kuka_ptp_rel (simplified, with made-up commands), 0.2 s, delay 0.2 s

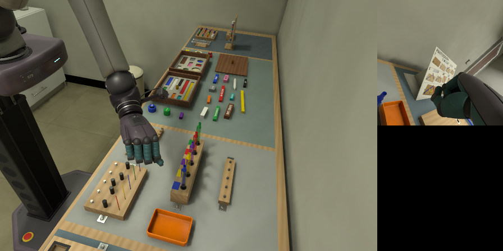R joints 1 51 -7 108 56 -49 -22, 595 -195 192, 26 -44 -86, 61 -62 50, 0, tips 35 65 102, 19 43 64, 6 40 64, -10 37 58, -22 38 55. Torso joints 823. Base. Camera 752 -544 649, -16 75 -64, 97 25 5

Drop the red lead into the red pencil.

PTP_REL {A1 6.31, A2 1.82, A3 1.09, A4 0.76, A5 -13.46, A6 -2.06, A7 2.13}
